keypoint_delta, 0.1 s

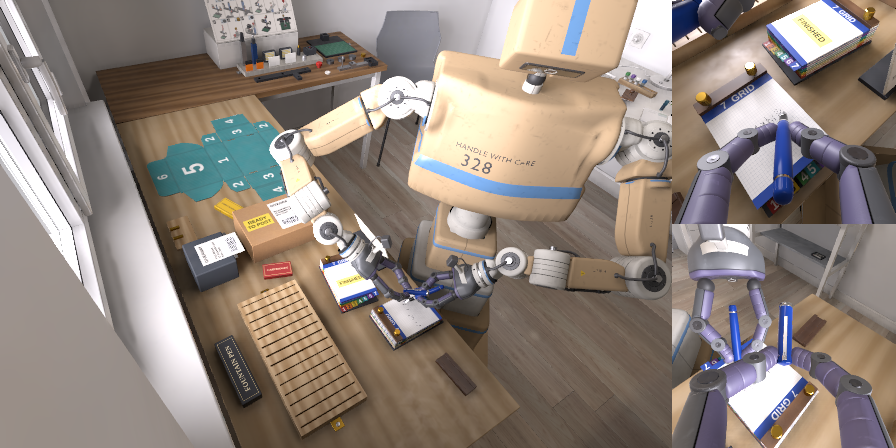R 214 763 523, 80 49 -33, -32 -11 -94, 6, tips 0 -11 145, 0 11 146. L 276 836 561, -72 69 7, 12 3 99, 5, tips 0 11 146, 0 -11 146. Base. Camera 914, 5 72 69, 100 -7 0

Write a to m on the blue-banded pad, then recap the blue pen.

R500500500498499494502501506t500526485i500462474 L490497500499501494500501505t500472483i500539474 B500500500
